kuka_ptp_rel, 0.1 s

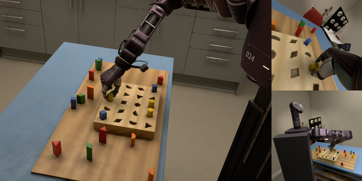R joints 51 77 -89 108 36 -25 46, 432 -311 65, 3 0 -100, 96 27 3, 11, tips 13 24 104, 14 56 105, 5 38 53, -8 36 47, -18 35 43. Torso joints 776. Base. Camera 676 475 675, -33 -75 -58, -93 35 8

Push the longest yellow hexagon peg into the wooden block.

GRIP(21.7)
SET_thumb({thumb_x 0.0, thumb_y -1.9, thumb_z -0.1})
SET_middle({middle_x 0.0, middle_y -1.0, middle_z 3.0})
SET_ring({ring_x 0.0, ring_y -1.1, ring_z 2.5})
SET_little({little_x -0.1, little_y -1.0, little_z 2.5})
